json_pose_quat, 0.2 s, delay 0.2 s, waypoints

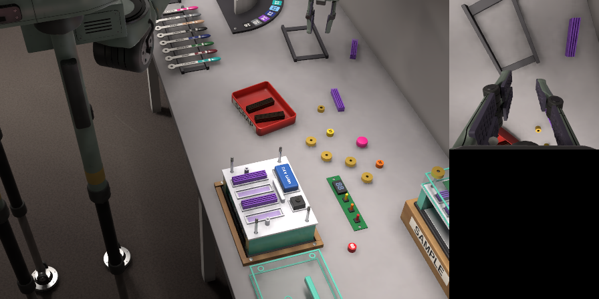R 754 101 116, 0 0 -100, 86 -50 0, 34. Base. Camera 110 -1181 1135, 20 66 -73, 96 -28 0
{"arm": {"position": [0.754, 0.101, 0.116], "rotation": [0.000, -0.867, -0.499, 0.000], "gripper": 0.034}, "base": [0.000, 0.000, 0.000]}

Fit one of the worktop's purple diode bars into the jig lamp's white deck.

{"arm": {"position": [0.802, 0.087, 0.116], "rotation": [0.001, -0.865, -0.503, 0.001], "gripper": 0.033}}
